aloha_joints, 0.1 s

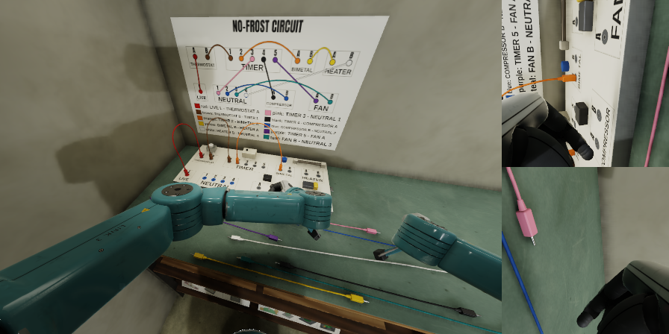R joints 32 66 -48 130 7 -109 45, 386 -444 71, -18 -68 -71, 97 -26 0, 14, tips 15 26 125, 15 67 125, 6 44 74. L joints 72 -8 -90 79 12 -110 47, 500 -14 72, 19 68 -71, -97 26 0, 14, tips 15 -27 124, 15 -67 125, 6 -43 74. Torso joints 321. Base. Camera 145 4 525, 75 7 -66, 9 -100 0
[1.250, -0.141, -1.565, 1.383, 0.216, -1.925, 0.820, 0.14, 0.015, -0.027, 0.124, 0.015, -0.067, 0.125, 0.006, -0.043, 0.074, 0.561, 1.145, -0.846, 2.269, 0.126, -1.897, 0.792, 0.15, 0.015, 0.026, 0.125, 0.015, 0.067, 0.125, 0.006, 0.044, 0.074, 0.321, 0.000, 0.000, 0.000]

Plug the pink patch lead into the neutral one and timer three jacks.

[1.250, -0.147, -1.566, 1.378, 0.215, -1.928, 0.820, 0.14, 0.015, -0.027, 0.125, 0.015, -0.067, 0.125, 0.006, -0.043, 0.075, 0.556, 1.153, -0.844, 2.270, 0.129, -1.890, 0.797, 0.14, 0.015, 0.026, 0.125, 0.015, 0.067, 0.125, 0.006, 0.044, 0.075, 0.321, 0.004, 0.028, 0.078]
